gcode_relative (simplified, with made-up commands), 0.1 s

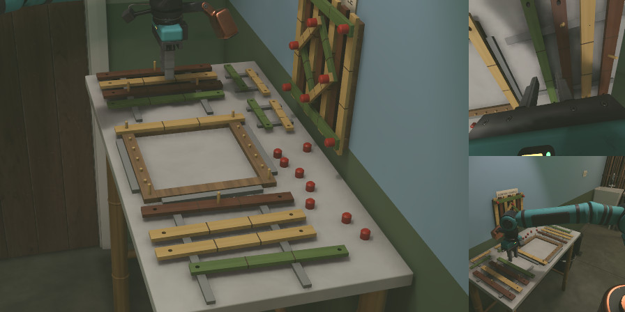R 914 153 84, 0 -1 -100, 33 95 -1, 33. Camera 56 -1249 853, 52 68 -52, 81 -58 4

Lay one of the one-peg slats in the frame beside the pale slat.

G91 G1 X8.2 Y23.1 Z0.0
